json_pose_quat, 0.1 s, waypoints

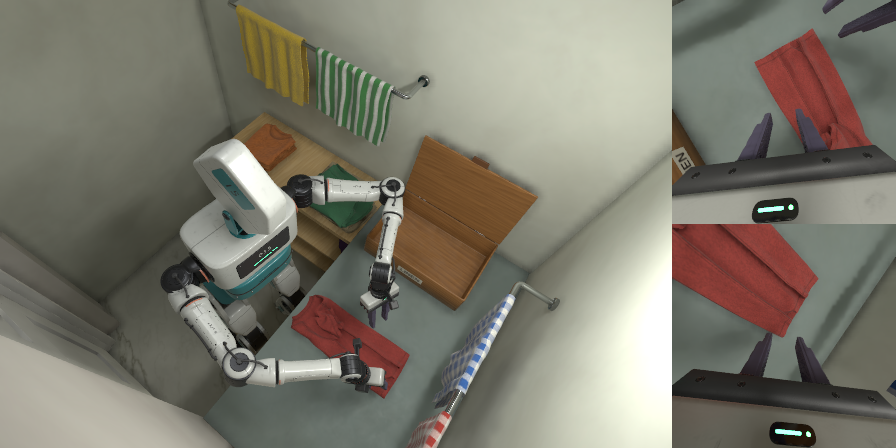R 645 19 906, 31 27 -91, 75 52 41, 44. L 506 181 919, 25 -13 -96, -21 -97 8, 44. Base. Camera 658 -278 2303, -33 39 -86, 71 70 5
{"right": {"position": [0.645, 0.019, 0.906], "rotation": [0.080, 0.447, 0.869, 0.196], "gripper": 0.044}, "left": {"position": [0.506, 0.181, 0.919], "rotation": [0.054, 0.984, -0.100, 0.135], "gripper": 0.044}, "base": [0.000, 0.000, 0.000]}

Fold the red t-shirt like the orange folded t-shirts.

{"right": {"rotation": [0.064, 0.480, 0.851, 0.203], "gripper": 0.047}, "left": {"position": [0.516, 0.183, 0.919], "rotation": [0.052, 0.985, -0.093, 0.134], "gripper": 0.047}}
